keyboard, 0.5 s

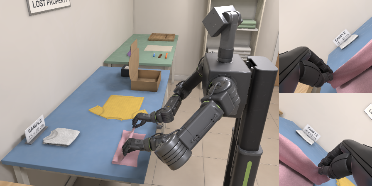R -37 757 1166, -58 81 11, -79 -59 15, 0, tips 12 34 105, 19 42 105, 3 40 106, -11 38 102, -23 40 92. L -75 757 944, -58 81 11, 80 59 -15, 0, tips 14 -35 104, 19 -44 106, 4 -39 104, -11 -38 102, -23 -39 92. Base. Camera 821, 0 42 91, 100 1 0

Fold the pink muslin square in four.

R> d10 f11 s1 i1 j6 L> d8 f10 s4 i1 j6
